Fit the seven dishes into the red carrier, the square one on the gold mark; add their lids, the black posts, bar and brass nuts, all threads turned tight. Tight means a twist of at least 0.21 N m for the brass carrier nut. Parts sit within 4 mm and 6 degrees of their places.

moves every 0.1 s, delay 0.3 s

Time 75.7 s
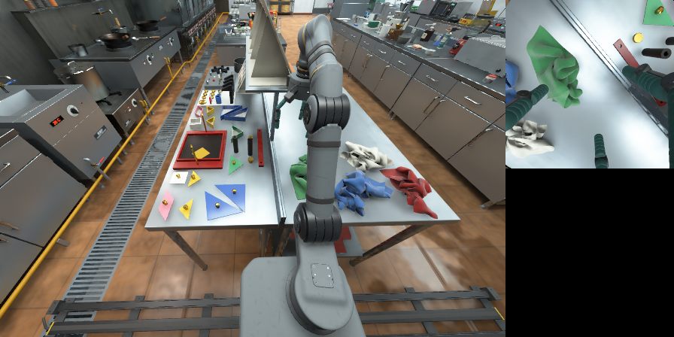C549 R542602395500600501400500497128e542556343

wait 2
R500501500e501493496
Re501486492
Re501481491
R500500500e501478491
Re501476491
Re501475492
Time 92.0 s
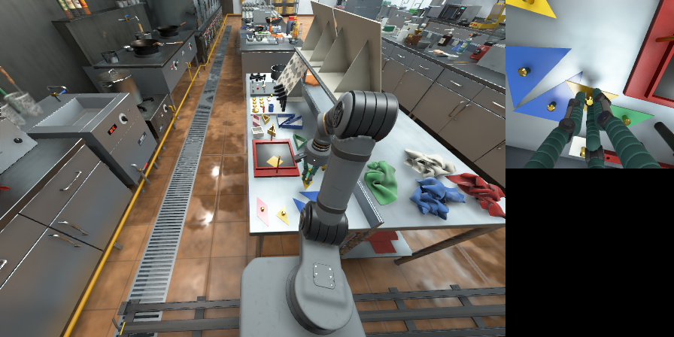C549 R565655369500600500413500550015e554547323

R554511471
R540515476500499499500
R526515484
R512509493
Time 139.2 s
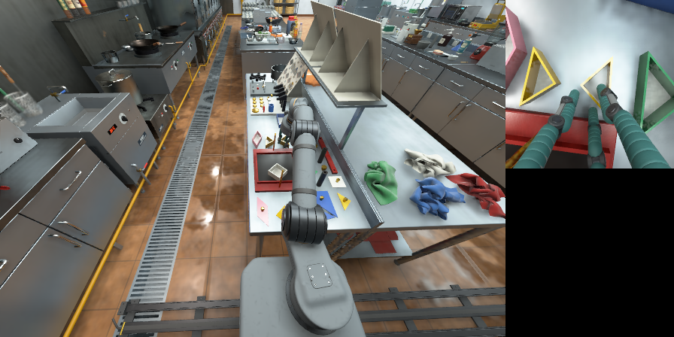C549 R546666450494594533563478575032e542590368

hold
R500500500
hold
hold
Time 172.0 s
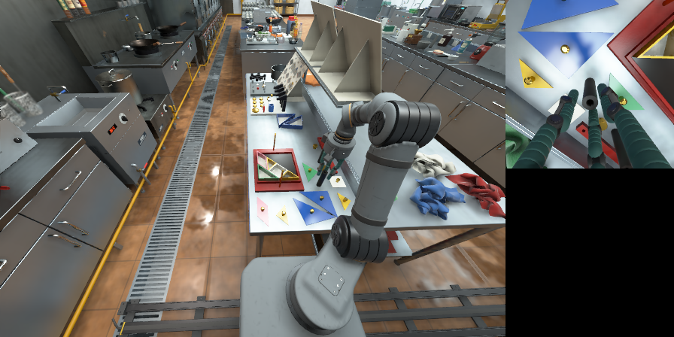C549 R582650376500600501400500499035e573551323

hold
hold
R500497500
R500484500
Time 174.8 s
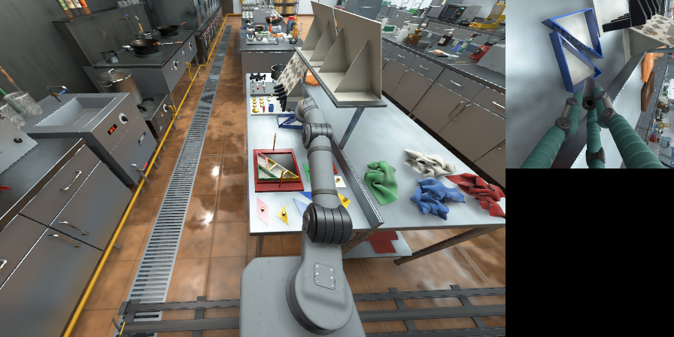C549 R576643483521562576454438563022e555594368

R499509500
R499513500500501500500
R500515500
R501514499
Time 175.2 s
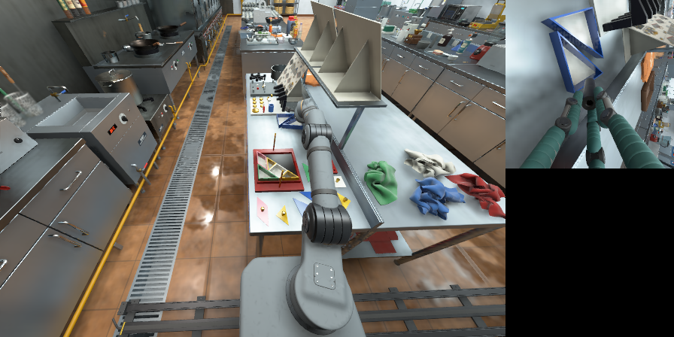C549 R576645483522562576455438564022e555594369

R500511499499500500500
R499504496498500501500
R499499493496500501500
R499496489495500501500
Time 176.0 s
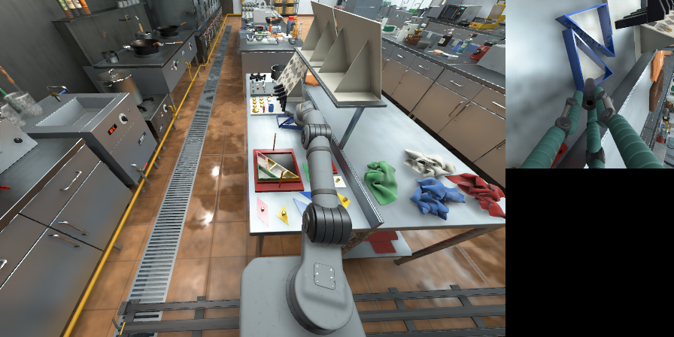C549 R575650480522566572456441567022e554595369

R495495467486500504500
R496495465486500504500
R498494464486501503500
R498495467488501503500
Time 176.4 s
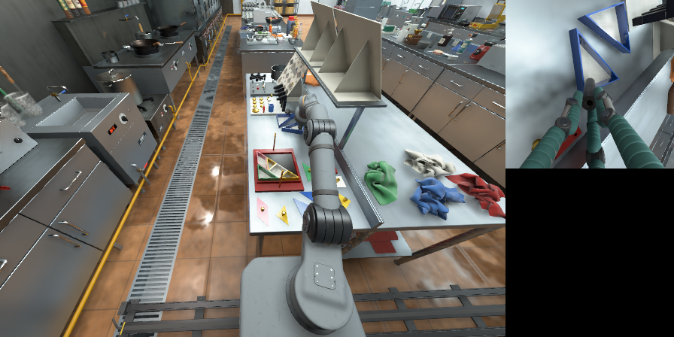C549 R574648469518578560458451576022e555588367

R499497472490500503500
R500499482493500501500
hold
hold
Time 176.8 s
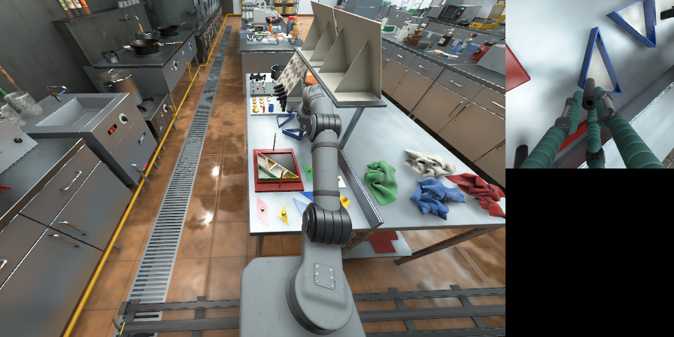C549 R572646455514588545461463584022e555582364

hold
hold
hold
R501500500
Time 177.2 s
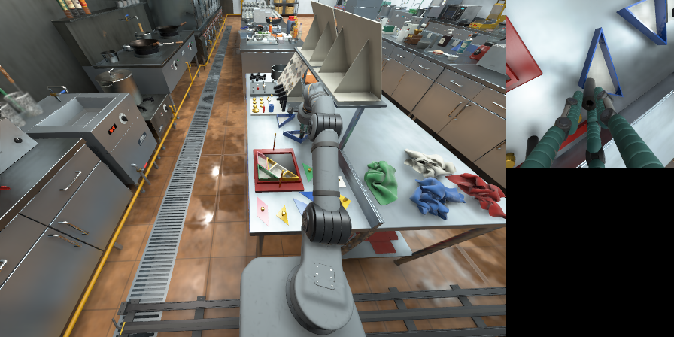C549 R572646452514590541461467586022e556581363

R502500500
hold
hold
hold
hold
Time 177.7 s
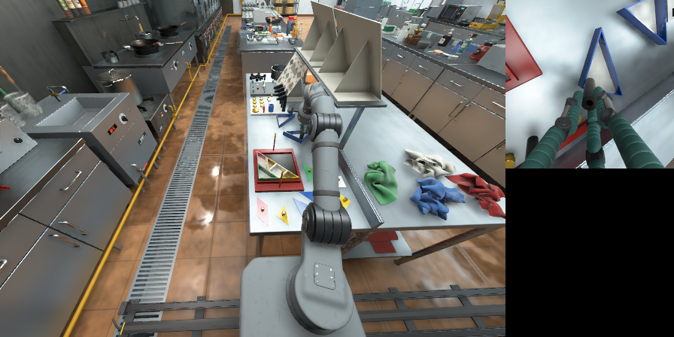C549 R572646452514590541461467586023e556581363

R499499490497500501500
R499499480493500502500
R498498472490500502500
R498498470489501502500
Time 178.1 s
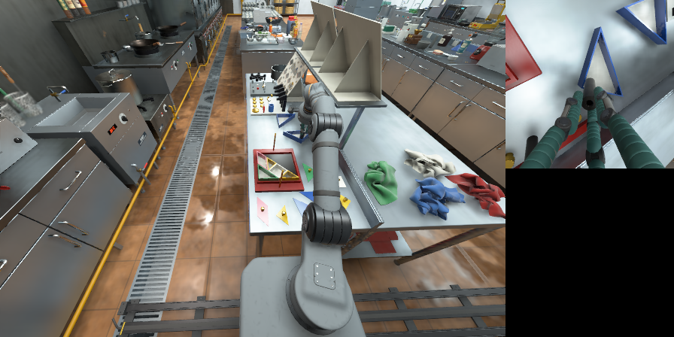C549 R573646452514590541461467586023e556581363

R498499471490501503500
R499499473490500502500
R500500485494500501500
R499501497
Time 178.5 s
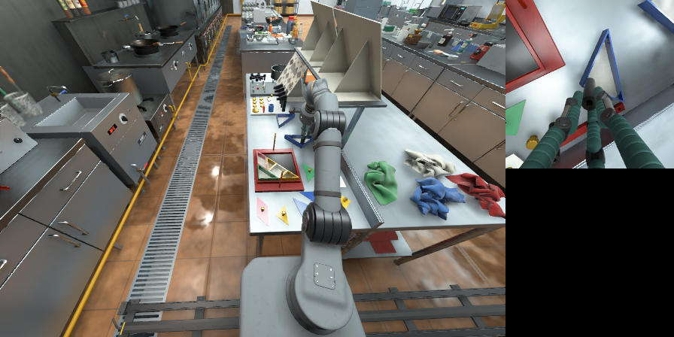C549 R572645440511595529462477590023e556578361

hold
hold
hold
hold
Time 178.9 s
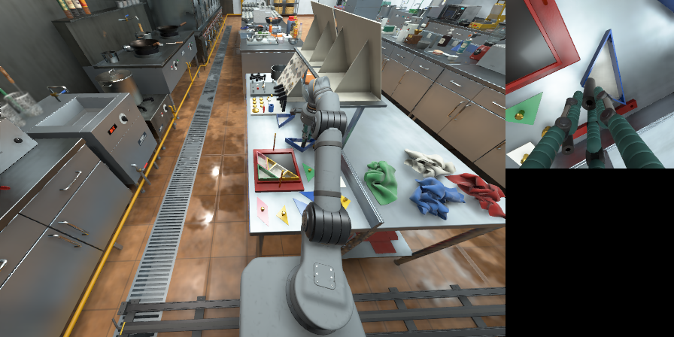C549 R572645435509597522463483591022e557577361

hold
hold
R499499500
hold
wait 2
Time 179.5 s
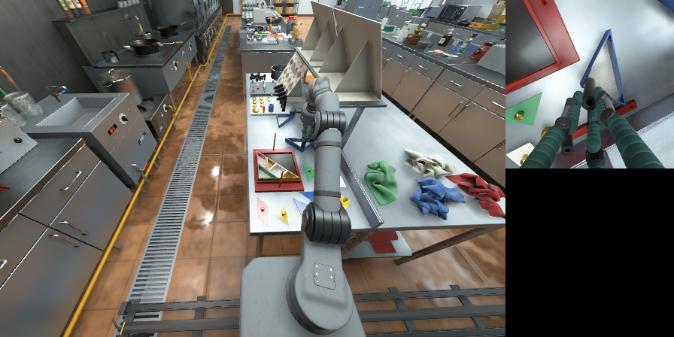C549 R572645436509597522463483591023e557578361

R500486501
R499473504501500501500
R492470519507500502500
R485476536514500502500
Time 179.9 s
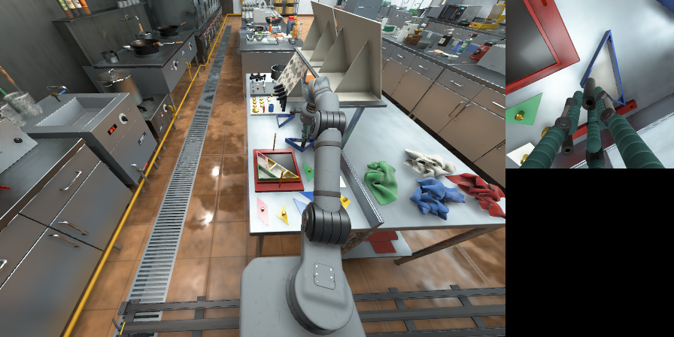C549 R571645436509597522463483591023e557578361

R480484548518500503500e495509503
R479490553521501504500e501505500
R480495556523501505500
R479499557523500505500
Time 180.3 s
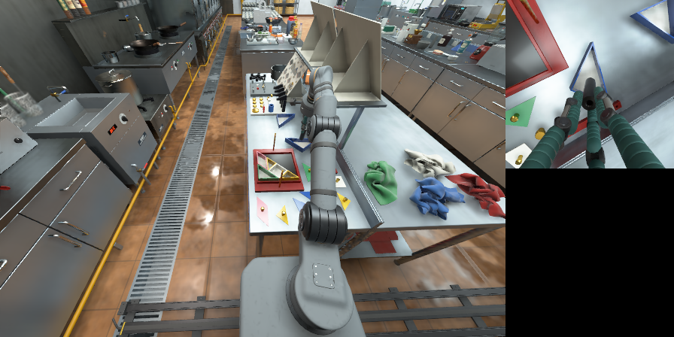C549 R568634443507595532463473589023e555584365

R478503556523500505500
R478508554522500505500
R481516550521500505500e497535509
R483524544518500505500e495537508
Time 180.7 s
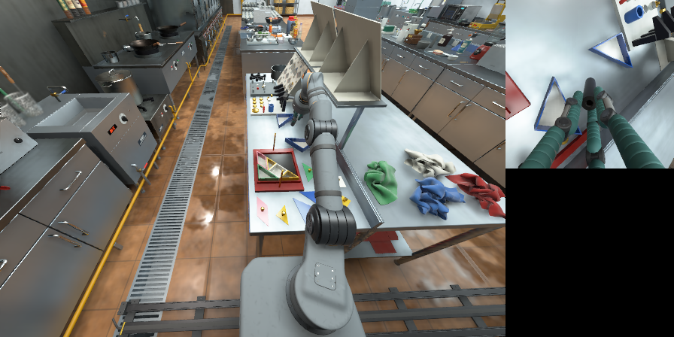C549 R560632465503581558467446577023e555588366

R488526530513500503500e496528506
R494523516508500502500
R498514506504500501500
hold
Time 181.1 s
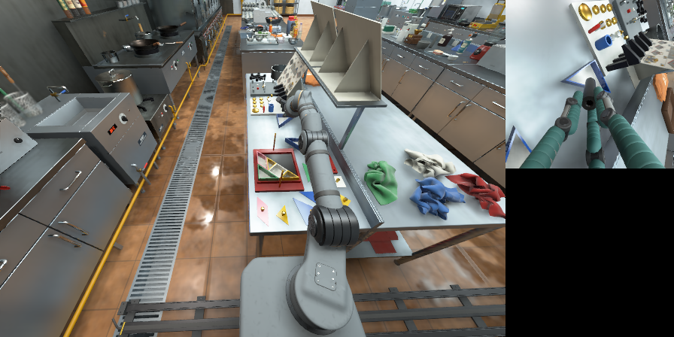C549 R551638486498562578471425559022e553602370

hold
hold
hold
R501504499
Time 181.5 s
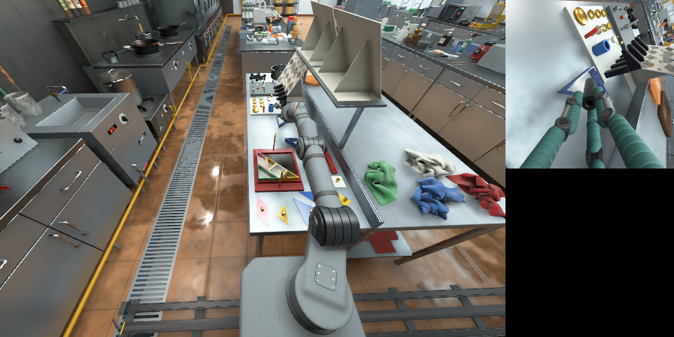C549 R549644490497556583473420553022e552608370

R501509499
R501513499
R500514500
R500512500
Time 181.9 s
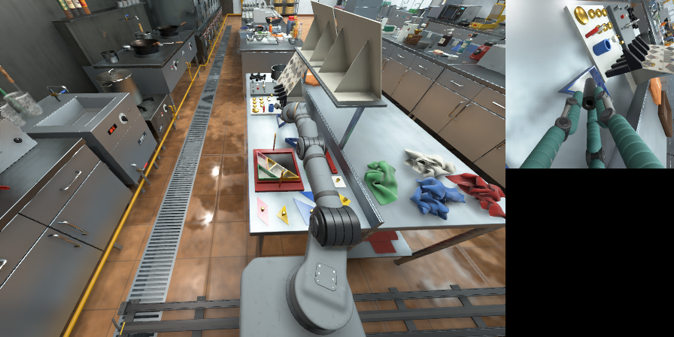C549 R550645490497557582473420554022e553608370

R499509499
R499504496498501500500
R498499492496500500500
R496496489494500500500
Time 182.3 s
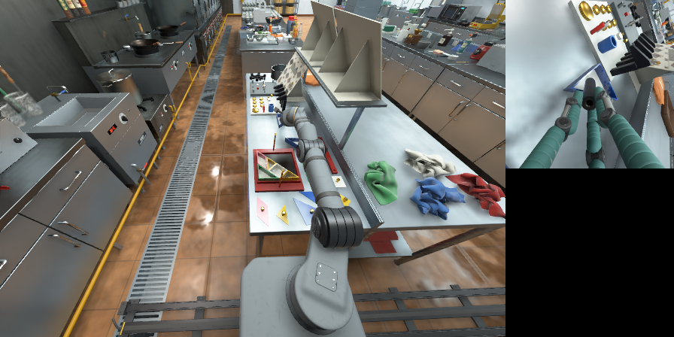C549 R550651490497556582473420554022e553611370

R496496487493500500500
R493495482491499501500
R491495476488499501500
R491494470485499501500
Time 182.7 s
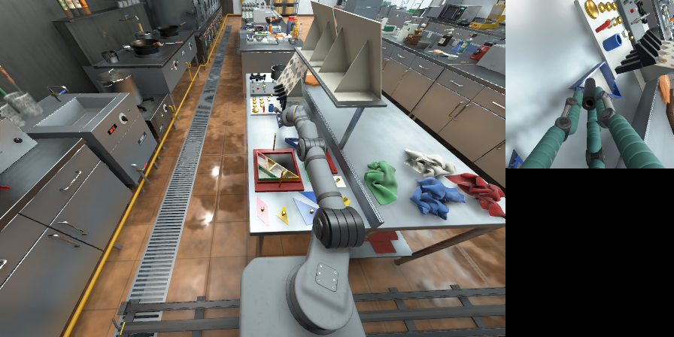C549 R549650486497561579473424559022e553609369

R491494467485499501500
R490495465485499502500
R492495464485499502500
R494496467487499501500
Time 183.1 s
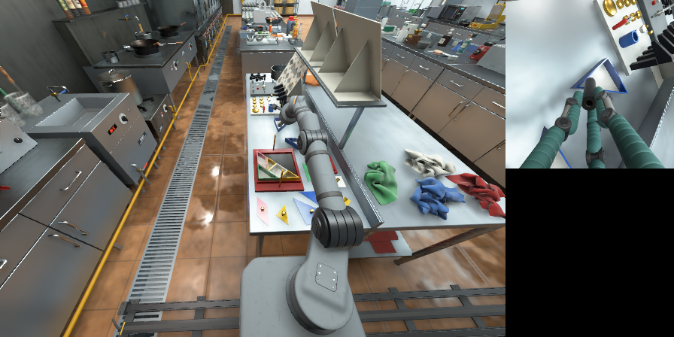C549 R545648476495574567473435571023e552599368

R495497472489499501500
R497499483493500501500
R499500494
hold
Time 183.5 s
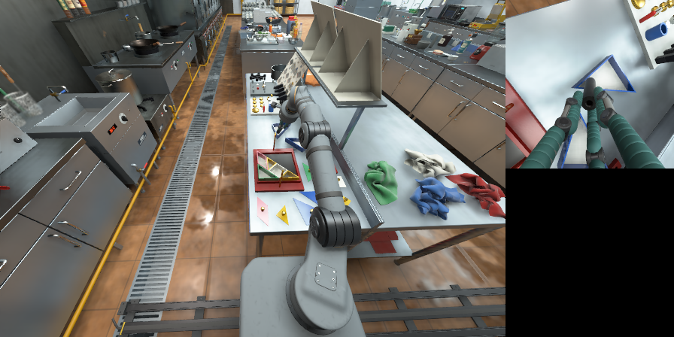C549 R542646461493586551473449582023e551589365

hold
R499500488496499501500
R497498476492499501500
R497498470490499501500
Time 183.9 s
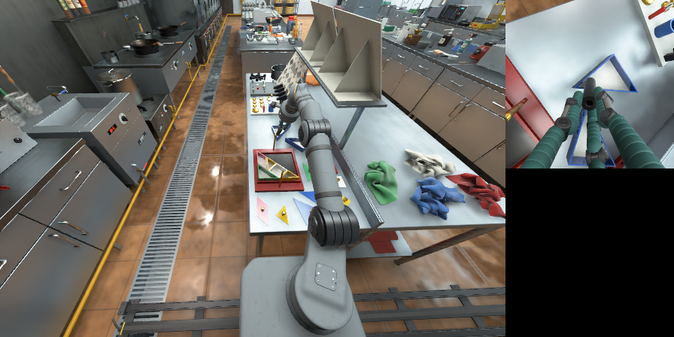C549 R541645459493588548474452584023e550587365

R497498472490499501500
R498499484
hold
R500500501499500500500
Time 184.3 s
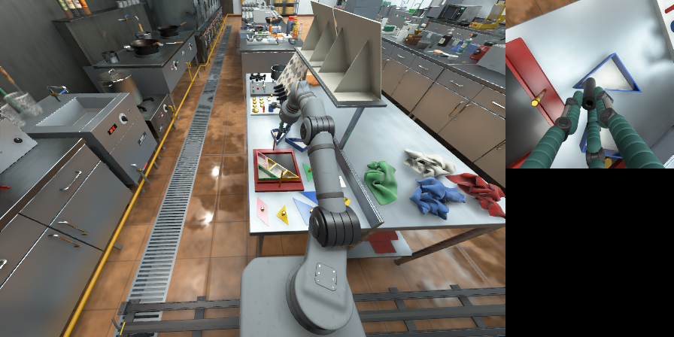C549 R540645449491592538473461588023e550583363

hold
hold
hold
R501486499
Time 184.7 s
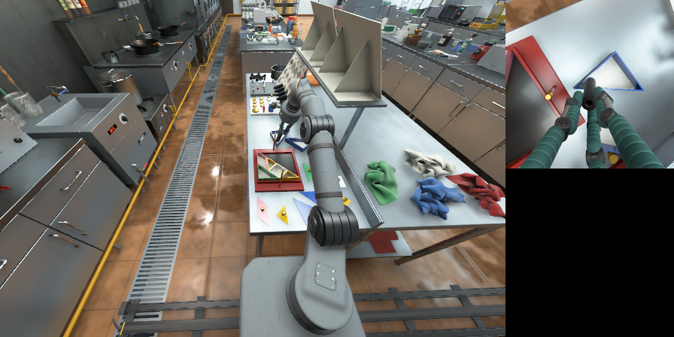C549 R540644447490593534473464589023e550582363

R502475494499500500500
R507477473496500499500
R513487452493500498500e516464468
R521492442492500498500e522464460
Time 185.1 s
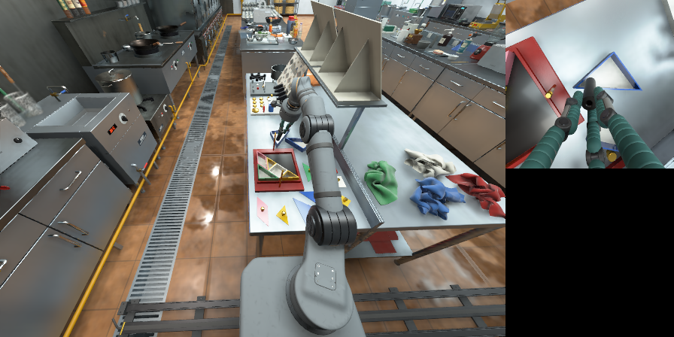C549 R540641446490593534473464589023e549582363

R524496440491500498500e521469462
R525500441490500498500e520475465
R527502443490500498500
R532502444490500498500
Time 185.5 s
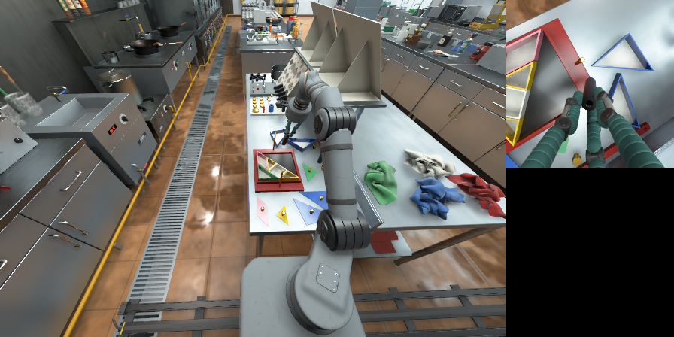C549 R546635427493596527473472592023e554569351

R535503446490500498500
R537505449490500498500
R539508451490500498500
R540512454490500498500
